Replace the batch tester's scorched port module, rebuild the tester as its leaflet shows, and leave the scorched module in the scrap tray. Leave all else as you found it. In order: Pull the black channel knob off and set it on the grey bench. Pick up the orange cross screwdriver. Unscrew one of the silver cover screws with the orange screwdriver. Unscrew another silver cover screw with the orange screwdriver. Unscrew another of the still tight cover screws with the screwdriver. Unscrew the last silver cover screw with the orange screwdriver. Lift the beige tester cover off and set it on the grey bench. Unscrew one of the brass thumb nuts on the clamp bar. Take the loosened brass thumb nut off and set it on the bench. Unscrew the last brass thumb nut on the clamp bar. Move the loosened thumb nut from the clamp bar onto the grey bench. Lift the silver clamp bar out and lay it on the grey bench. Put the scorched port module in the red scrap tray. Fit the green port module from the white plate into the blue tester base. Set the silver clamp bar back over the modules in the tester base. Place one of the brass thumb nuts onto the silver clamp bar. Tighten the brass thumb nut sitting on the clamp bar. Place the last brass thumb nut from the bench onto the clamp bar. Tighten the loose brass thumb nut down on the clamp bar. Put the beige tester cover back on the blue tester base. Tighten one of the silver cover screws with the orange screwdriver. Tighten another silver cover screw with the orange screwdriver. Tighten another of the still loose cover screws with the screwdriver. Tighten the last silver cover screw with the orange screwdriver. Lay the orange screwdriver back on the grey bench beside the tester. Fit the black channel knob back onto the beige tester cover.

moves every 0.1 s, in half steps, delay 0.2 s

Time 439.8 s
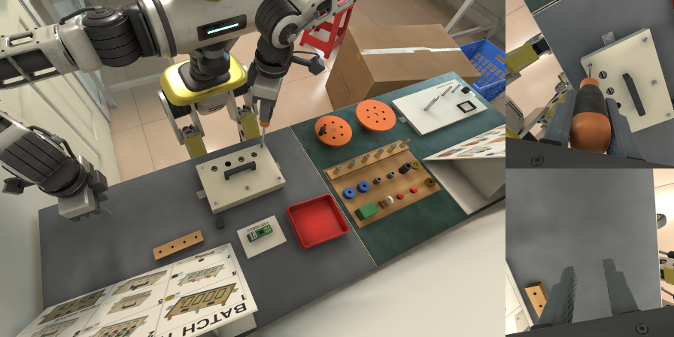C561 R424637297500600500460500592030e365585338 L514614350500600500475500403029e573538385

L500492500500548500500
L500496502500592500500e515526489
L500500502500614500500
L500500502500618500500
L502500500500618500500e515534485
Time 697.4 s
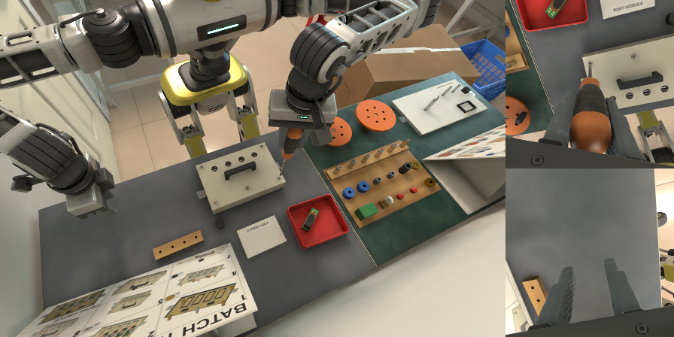C561 R425637298500600500459500591032e365583338 L526609325500600500400500504029e579561373

hold
L498502500500470500500
L496506500500442500500
L496508500500432500500
L498508500500436500500
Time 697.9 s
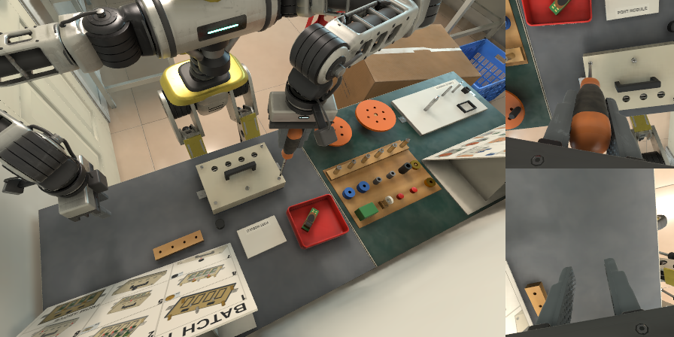C561 R424637297500600500459500591032e365583339 L526610325500600500401500489029e579560373

L500512500500460500500
L500516500
L500516500
L500512500500508500500
L500506500500548500500e502504500
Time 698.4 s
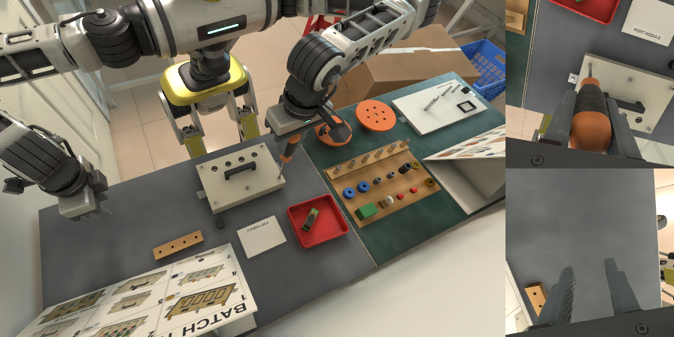C561 R424637297500600500459500591032e365583339 L525613325500600501411500454029e579560373

L502506498500594500500
L502506498500616500500
L502506498500620500500e504520496
L502506498500620502500
L502506498500620502500
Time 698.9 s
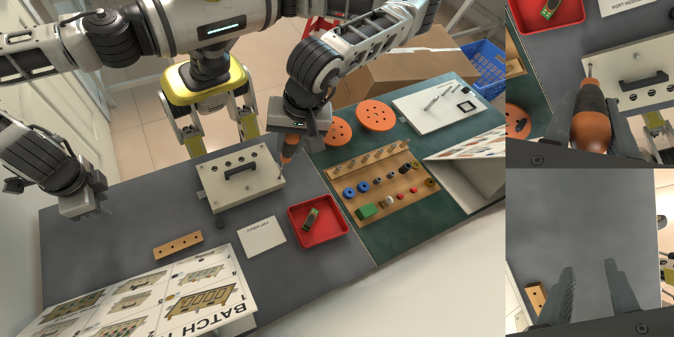C561 R424637297500600500459500591032e365583339 L526614325500600501402500520029e579563372

L500506498500620500500e502516496
L500506498500618500500
L500506498500620500500
L500506498500620502500e504520498
L500506498500620502500
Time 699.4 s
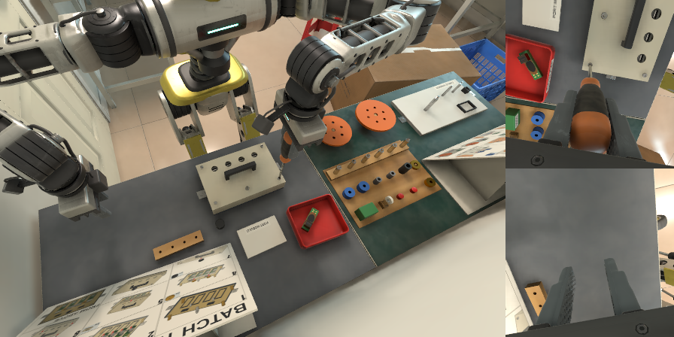C561 R424637297500600500459500591032e365583339 L526614324501600500474500597029e579567371

L500506498500620500500
L498506498500620500500e500510498
L498506498500620500500
L498506500500620500500
L498506500500620500500
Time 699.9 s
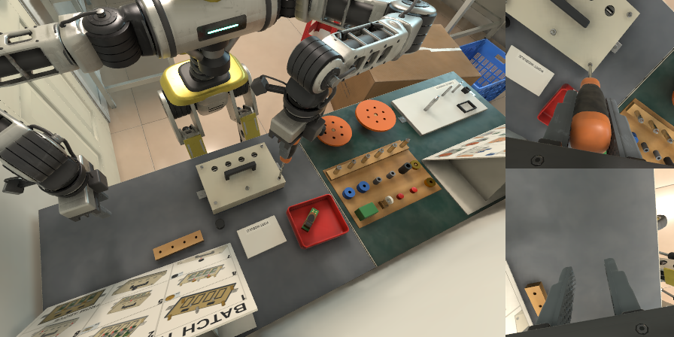C561 R424637297500600500459500591032e365583339 L526614324501600499575500566029e580571371

L500506500502620500500e500510498
L500504500502612500500
L500498500500570500500
L500492500500518500500
L500492500500456500500
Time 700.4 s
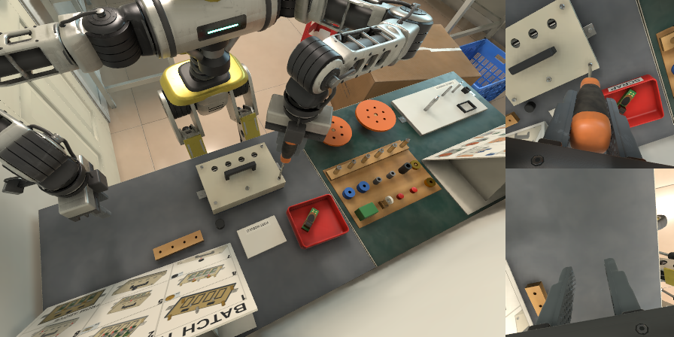C561 R424637297500600500459500591032e365583339 L526614324500600499595500469029e580574370

L502494500500406500500
L502498500500386500500e502488504
L502500500500382500500
L502500500500382500500e500484504
L502500500500382500500
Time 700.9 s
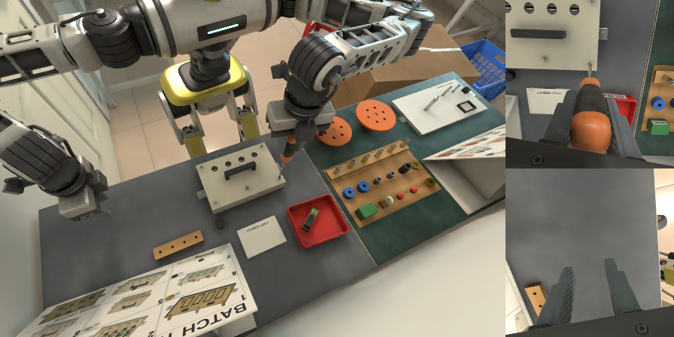C561 R424637297500600500459500591032e365583339 L526613324500600499595500532029e580573370

L502500502500380500500
L500498502500380500500e500482504
L500498502500382500500
L500500502500382500500
L498500502500382500500e500482506
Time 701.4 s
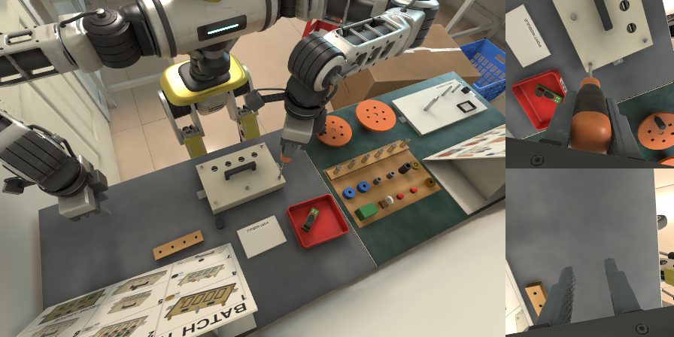C561 R424637297500600500459500591032e365583339 L526613324501600500512500599029e580569371

L498500502500380500500
L498498502500380500500
L498500502500382502500e498484504
L500500500500382500500
L500498500500380500500
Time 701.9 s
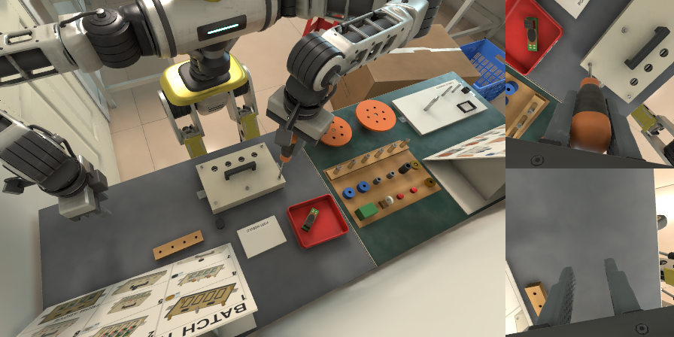C561 R424637297500600500459500591032e365583339 L526613325500600500416500555029e579565372

L498500500500380500500e496478506
L498500500500382500500
L498500500500382500500
L498500498500382500500e493476508
L498498498500382500500
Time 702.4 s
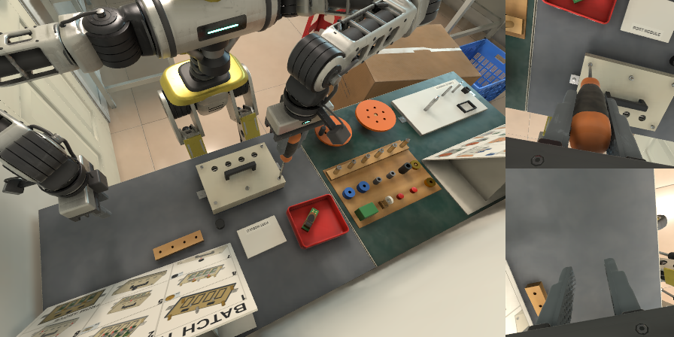C561 R424637297500600500459500591032e365583339 L526613325500600501414500449029e578559373

L498498498498388500500
L500506500498430500500
L500512500500484500500
L502510500500546500500e502510496
L502506500500594500500e504516494
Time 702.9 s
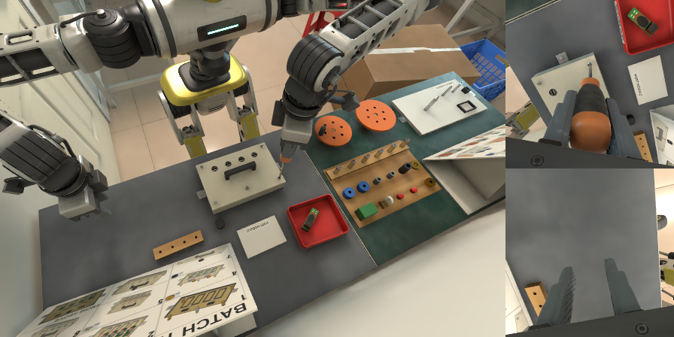C561 R424637297500600500459500591032e365584339 L525614324499600500483500401029e577554375

L502506500500616500500
L502506500500620500500
L502506500500620500500e506522494
L502506500500620500500
L502506500500620500500
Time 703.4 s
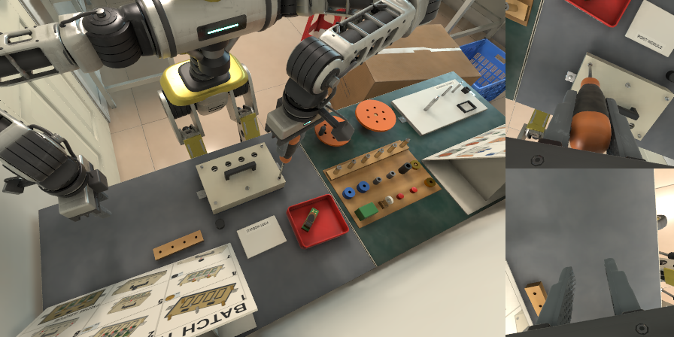C561 R424637298500600500459500591032e365583339 L525614325500600501412500452029e578559373

L502506500500622502500e506524496
L502506498500622502500
L502506498500620500500
L500506498500620500500e502516496
L500506498500622502500
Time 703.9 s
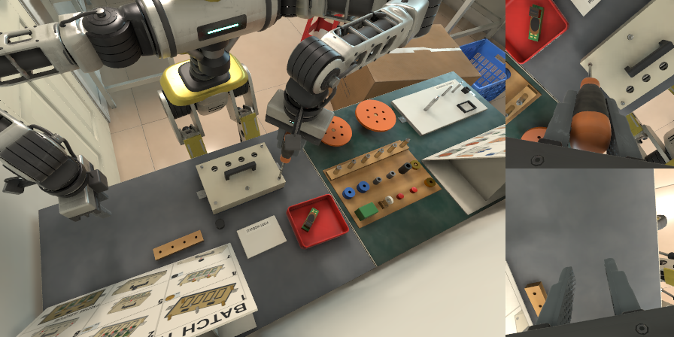C561 R424637298500600500459500591032e365583339 L526614325501600501419500558029e579564372

L500506498500622502500
L500506498500620502500e502514498
L500506498500620500500
L500506498500622500500
L500506498500622500500
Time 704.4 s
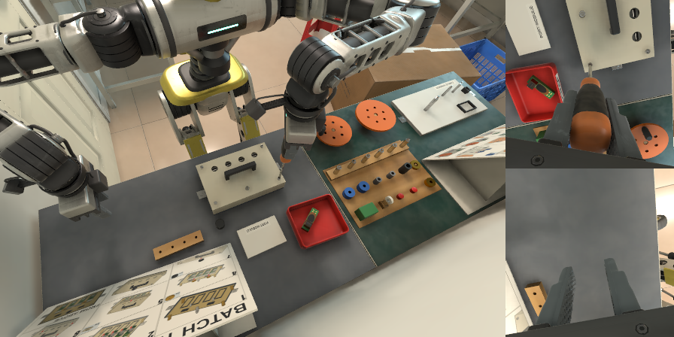C561 R424637298500600500459500591032e365583339 L526614324501600500516500599029e580568371

L498506498500620500500e500516496
L498506498500620500500
L498506500500622500500
L498506500500622500500e500512498
L500506500500612500500
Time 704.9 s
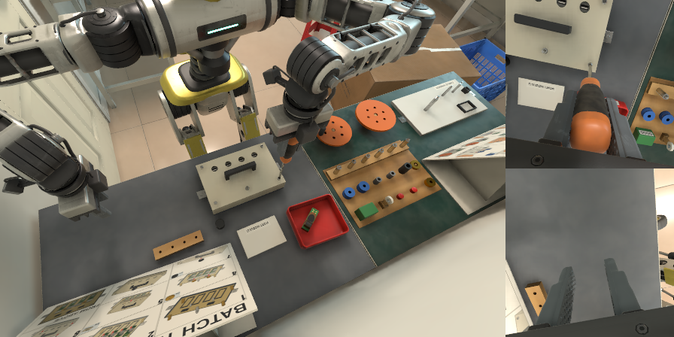C561 R424637297500600500459500591032e365583339 L526614324500600499596500528029e580572370

L500506500502570500500
L500506500502528500500
hold
hold
L502498500500500500500
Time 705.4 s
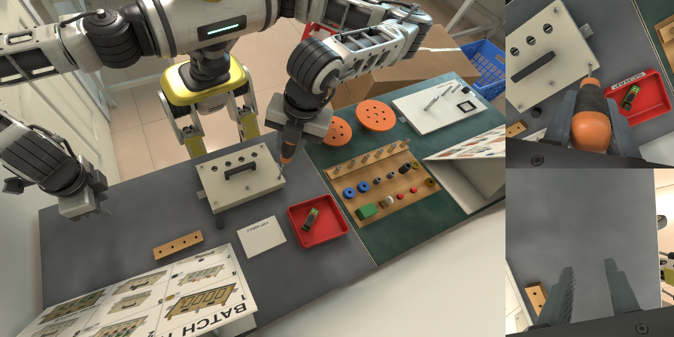C561 R424637297500600500459500591032e365584339 L526614324500600499593500464029e580574370

L502492500500492500500
L502490500500450500500
L500496500500406500500e500486502
L502500500500386500500
L502500500500382500500
L502500502500382500500e500484504
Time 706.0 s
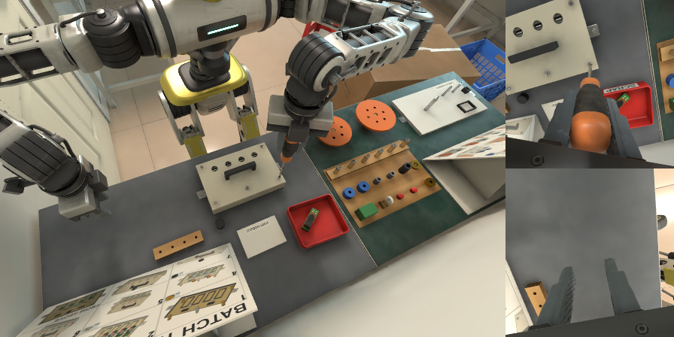C561 R424637297500600500459500591032e365583339 L526613324500600499600500500029e580573370

L502498502500380500500
L500498502500380500500
L500500500500382500500e500486504
L500500500500382500500
L500498502500380500500e498482504
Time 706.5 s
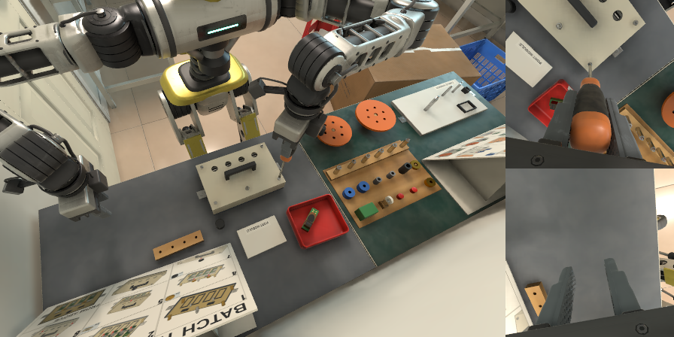C561 R424637297500600500459500591032e365583339 L526613324500600500544500590029e580569371

L500500502500380500500
L500500502500382500500e500482506
L498500502500382500500
L498498502500382500500
L498498500500382500500e496478506
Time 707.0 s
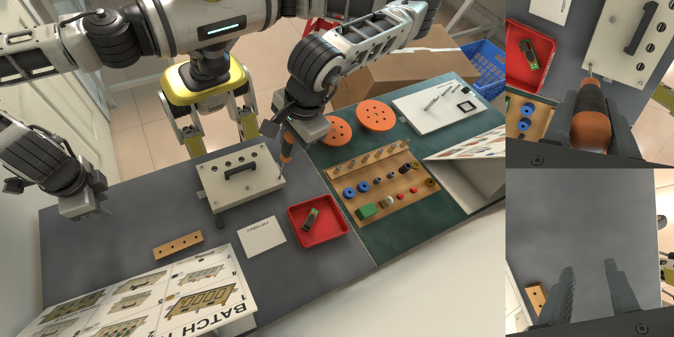C561 R424637297500600500459500591032e365583339 L526613325501600500439500579029e579565372

L498500500500380500500
L498500500500380500500
L498500500500382500500e496478506
L498500500500382500500
L498498498498380500500
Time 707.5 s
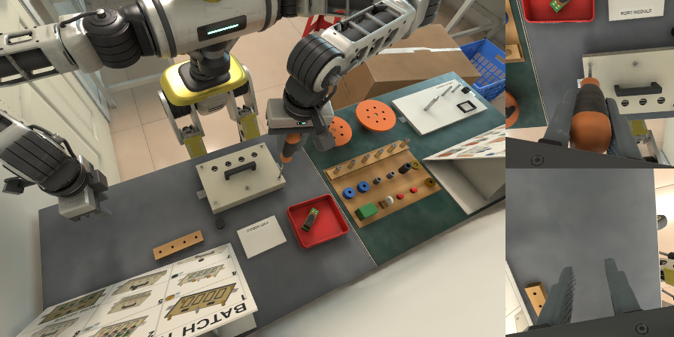C561 R424637297500600500459500591032e365584339 L526613325500600501402500479029e578560373

L498500498498380500500e491474507
L500500498500390500500
L500506500500432500500
L500512500500484500500
L502510500500546500500
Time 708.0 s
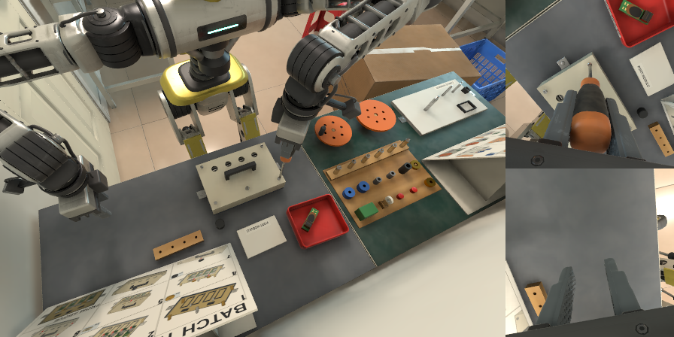C561 R424637297500600500459500591032e365583339 L525613324500600500473500404029e576553375

L502508500500594500500e508520497
L502506500500616500500e508522497
L502506500500620500500
L502506500500620500500
L504506500500620500500e508522497
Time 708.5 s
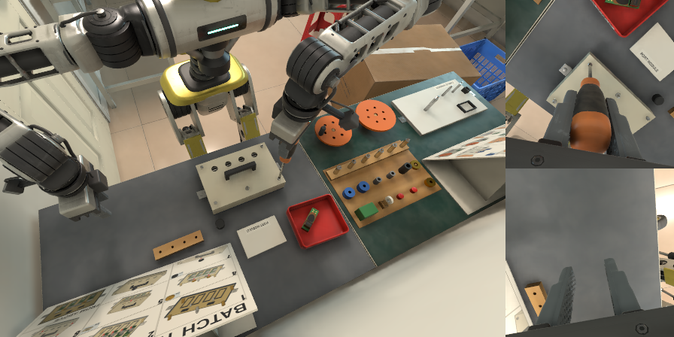C561 R424637298500600500459500591032e365584339 L525614325500600501433500426029e577556374

L504506500500622502500
L502506500500622500500
L502506498500622500500e502518494
L502506498500620500500
L502506498500620500500
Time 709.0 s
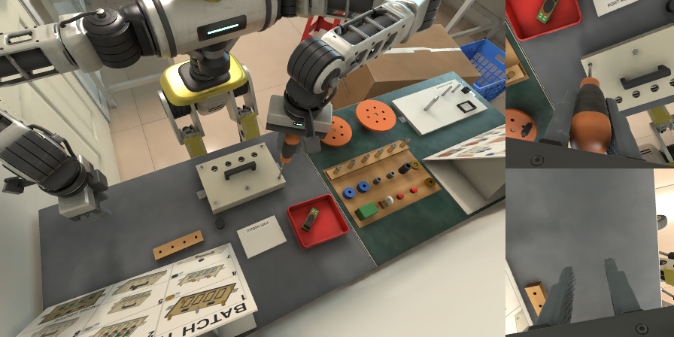C561 R424637297500600500459500591032e365584339 L526614325500600501404500528029e579563373

L502506498500622500500
L500506498500622500500e502518496
L500506498500622500500
L500506498500622500500
L500506498500620502500e502514498
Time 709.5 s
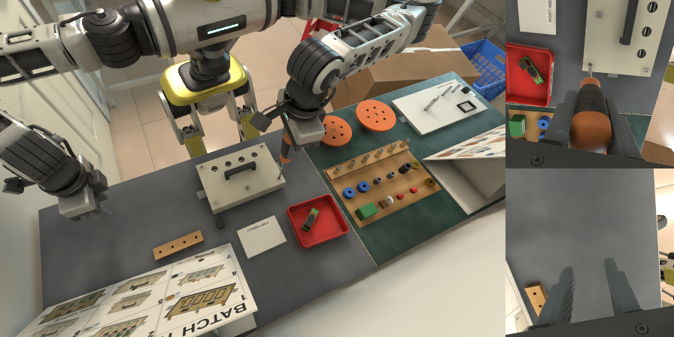C561 R424637297500600500459500591032e365583339 L526614324501600500483500599029e580567372

L500506498500620500500
L498506498500622500500
L498506498500622500500
L498506498500620500500e500510498
L498506500500620500500
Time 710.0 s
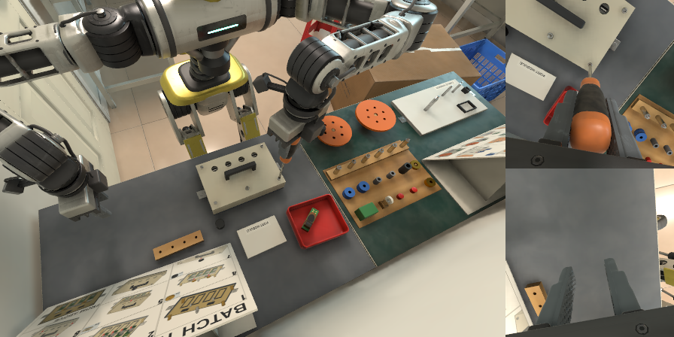C561 R424637298500600500459500591032e365583339 L526614324501600499581500558029e580571371

L498504500500614500500
L500498500500572500500
L500492500500518500500
L502492500500456500500
L502496500500408500500e500488502
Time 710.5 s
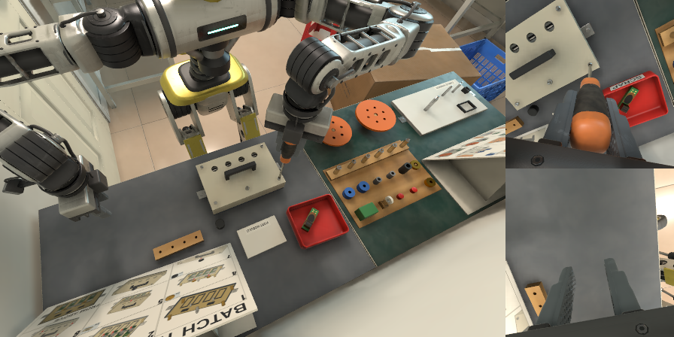C561 R424637297500600500459500591032e365583339 L526614324500600499594500466029e580574370

L502498500500386500500
L502498500500382500500e500482504
L502500500500382500500
L502500502500380500500
L500500502500380500500e500484504
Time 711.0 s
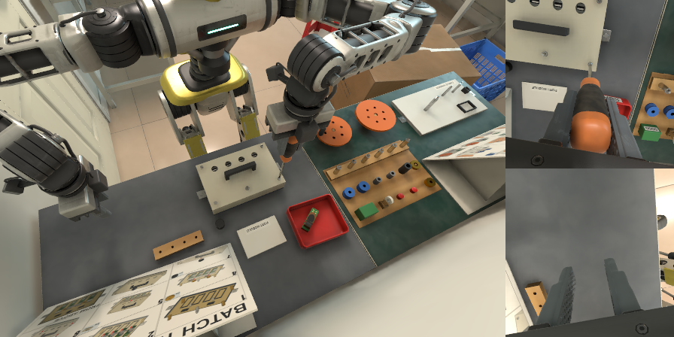C561 R424637297500600500459500591032e365583339 L526613324501600499591500542029e580571371

L500500502500382500500
L500498502500382500500
L500498502500382500500e500482506
L500500502500380500500
L500500502500380500500e498480506
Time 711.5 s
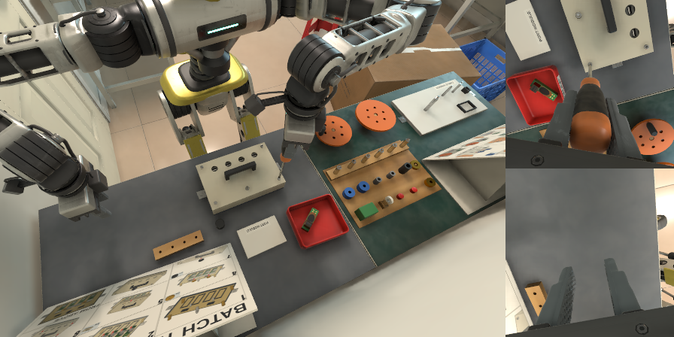C561 R424637297500600500459500591032e365583339 L526613324501600500501500600029e580567371

L498500500500382500500
L498498500500382500500
L498500502500380500500e497476508
L498500500500380500500
L498498500500382500500
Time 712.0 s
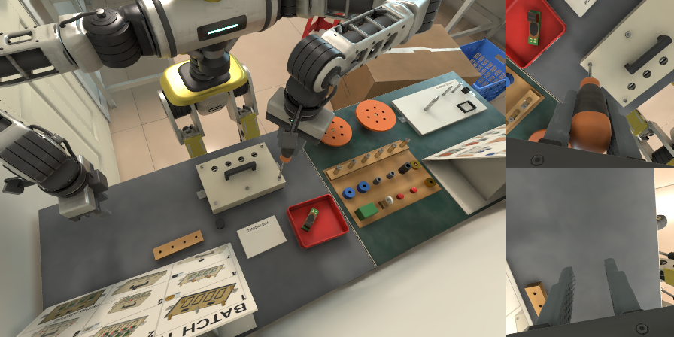C561 R424637297500600500459500591032e365583339 L526613325500600501411500545029e579562373

L498500500500382500500
L498500500498382500500e493476508
L498500498498382500500
L498498498500380500500
L500500498500388500500e491474507
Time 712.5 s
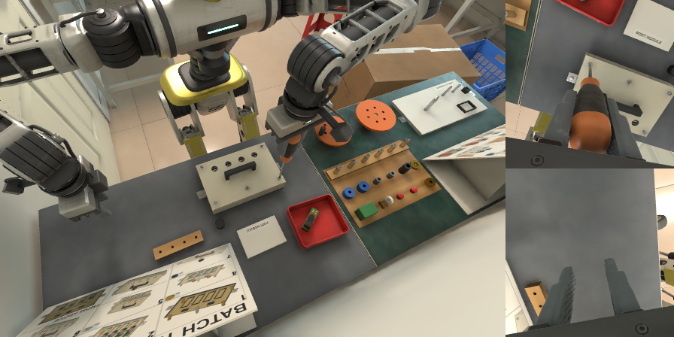C561 R424637297500600500459500591032e365583339 L525613325500600500420500439029e577556374

L500506500500430500500
L500512500
hold
L502506500500500500500
hold
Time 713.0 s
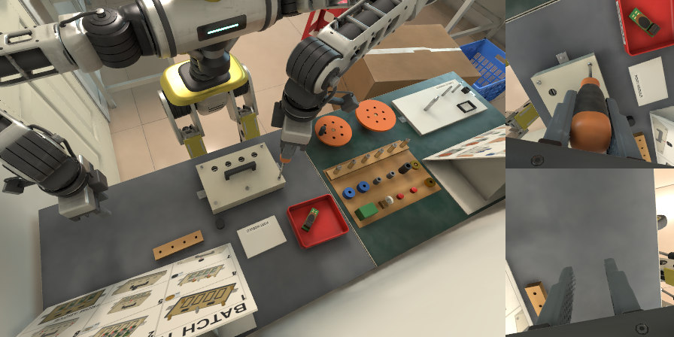C561 R424637297500600500459500591032e365583339 L525614324499600500484500401029e576552375

hold
L502506500500550500500
L502506502500600500500
L502506502500618500500e508524495
L502506500500620500500
L502506500500622500500
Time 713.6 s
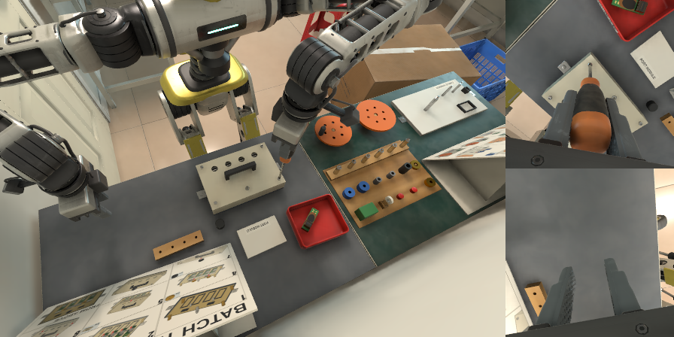C561 R424637297500600500459500591032e365583339 L525614325499600500442500419029e577555375

L502506500500622500500e508520497
L502506500500620500500
L502506498500620500500
L502506498500622500500
L502506498500622502500e506518498
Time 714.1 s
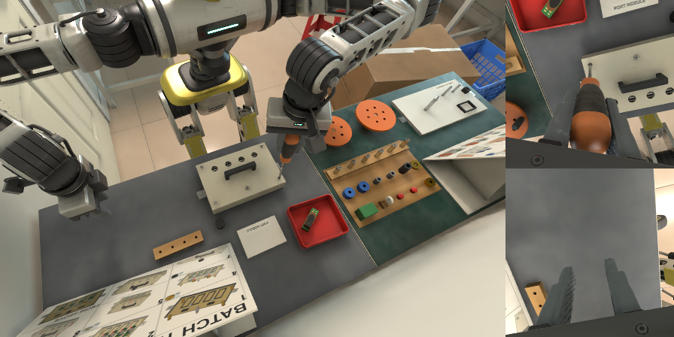C561 R424637298500600500459500591032e365583339 L526614325501600501401500517029e578560373

L502506498500620502500
L502506498500620500500
L500506498500622500500
L500506498500622500500e502518496
L500506498500620500500
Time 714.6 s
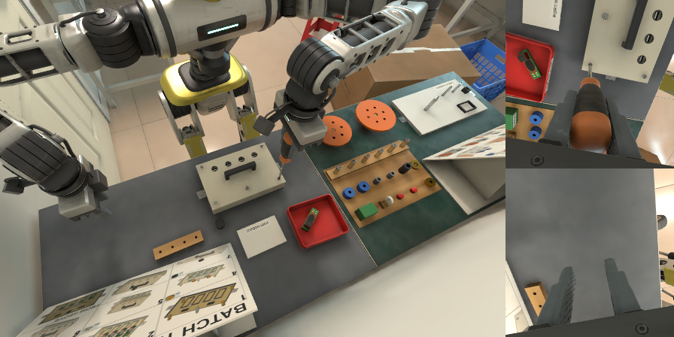C561 R424637297500600500459500591032e365583339 L526614324501600500472500596029e579565372

L500506498500620500500
L500506498500622500500e502514498
L500506498500622500500
L498506498500620500500
L498506498502620500500
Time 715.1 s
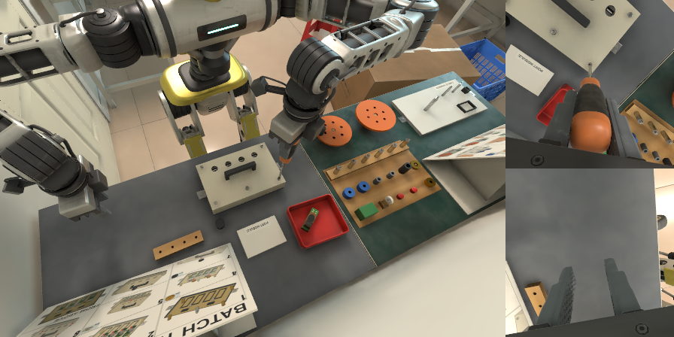C561 R424637297500600500459500591032e365583339 L526614324501600499574500567029e580569371

L498506500502622500500e498510496
L500504500500614500500
L500498500500572500500
L500492500500518500500
L502492500500456500500
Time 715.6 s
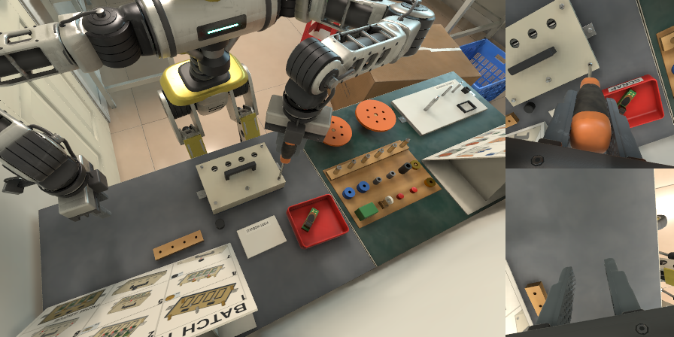C561 R424637297500600500459500591032e365583339 L526614324500600499595500469029e580572370

L502494500500406500500
L502498500500386500500e500484504
L502500500500382500500
L502500502500380500500
L502500502500380500500e500484504
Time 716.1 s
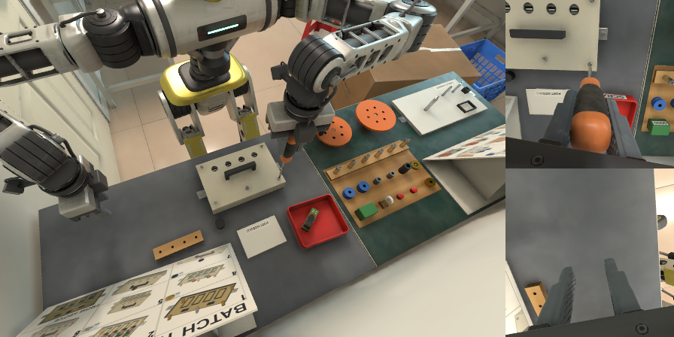C561 R424637297500600500459500591032e365583339 L526613324500600499595500532029e580571370

L500500502500382500500
L500498502500382500500
L500500502500382500500e498482504
L500500502500382500500
L500498502500380500500
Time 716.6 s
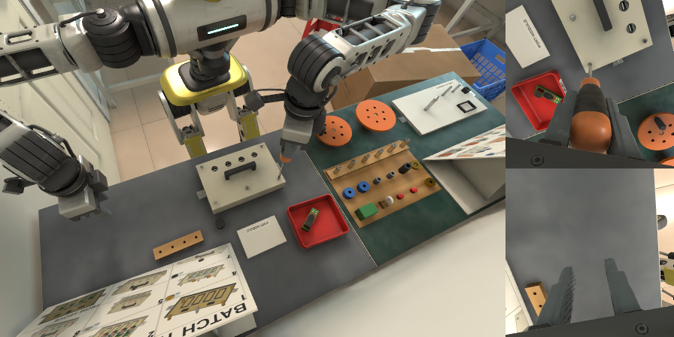C561 R424637297500600500459500591032e365583339 L526613324500600500513500599029e580567372

L500500502500380500500e498480506
L500500500500382500500
L498498500500382500500
L498498500500380500500e496478506
L498500500500380500500
